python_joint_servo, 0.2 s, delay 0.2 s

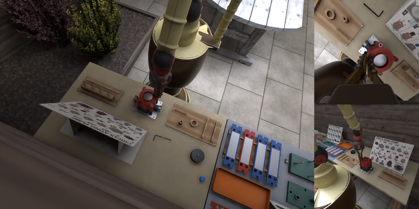R joints -2 -5 39 120 1 26 -43, 396 15 944, 1 0 -100, 71 -71 0, 1. Torso joints 260. Base. Camera 827 124 1756, -41 -9 -91, -39 92 8
arm.servo_j([-0.036, -0.081, 0.678, 2.089, 0.009, 0.445, -0.757])
arm.gripper.move(0.001)
torso.move(0.260)
base.move(0.000, 0.000, 0.000)

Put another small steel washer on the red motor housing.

arm.servo_j([-0.037, -0.082, 0.677, 2.090, 0.007, 0.447, -0.754])
arm.gripper.move(0.016)
